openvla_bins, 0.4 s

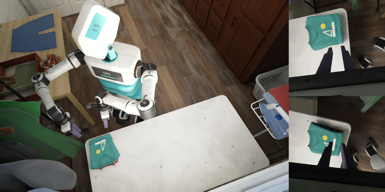R -437 249 1220, 27 61 75, -32 -68 66, 28. L -264 190 1242, -7 71 70, -32 -68 66, 28. Base. Camera 2115, -7 -51 -86

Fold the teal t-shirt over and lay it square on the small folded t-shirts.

128 114 121 136 125 129 146 129 114 120 135 125 130 151 128 128 128
